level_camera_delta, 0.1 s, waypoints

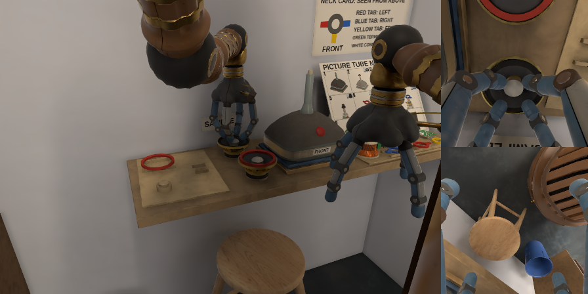R 321 342 579, 0 100 0, -92 0 -40, 195, tips 0 -110 179, 109 0 179, 0 109 179, -109 0 179. L 33 340 899, 0 100 0, -35 0 -94, 39, tips 0 29 179, 29 0 179, 0 -30 178, -30 0 179. Camera 1180, -1 39 92, 100 2 0

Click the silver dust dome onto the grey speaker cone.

R500499500500500500500r500500500 L500508502500500500478t500487500i486500500m500512500r513500500
